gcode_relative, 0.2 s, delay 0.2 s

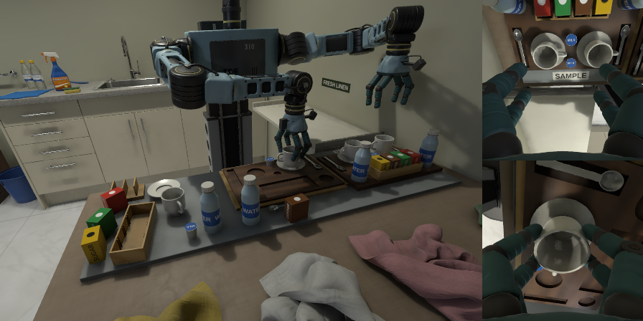R 343 101 75, 0 -2 -100, 97 24 -1, 41, tips 19 -29 131, 19 28 131, -19 28 130, -19 -29 131. L 390 398 222, 0 0 -100, -5 -100 0, 79, tips 19 48 131, 19 -47 132, -19 -48 131, -19 48 131. Base. Camera 984 -259 420, -86 25 -45, 30 95 -4

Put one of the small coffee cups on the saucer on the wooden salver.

T1 G91 G1 X0.0 Y0.0 Z0.0 A0.0 B0.0 C0.0 S60.5
T1 M100 (thumb) 0.0 -5.3 0.0
T1 M100 (index) 0.0 6.1 0.0
T1 M100 (middle) 0.0 6.1 0.0
T1 M100 (ring) 0.0 -5.6 0.0
T2 G91 G1 X0.0 Y0.0 Z0.0 A0.0 B0.0 C0.0 S79.4
